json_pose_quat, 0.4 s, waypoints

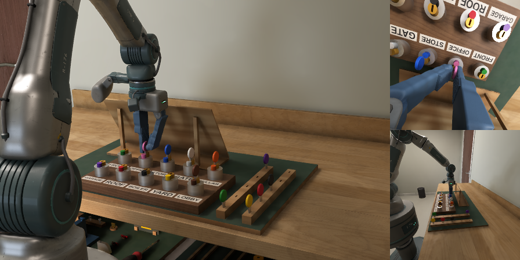R 446 290 79, 0 1 -100, -34 94 1, 7. Camera -228 -723 498, 61 74 -30, 76 -65 -5
{"arm": {"position": [0.446, 0.290, 0.079], "rotation": [0.000, -0.173, 0.985, 0.007], "gripper": 0.007}}

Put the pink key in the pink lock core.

{"arm": {"position": [0.446, 0.292, 0.081], "gripper": 0.018}}
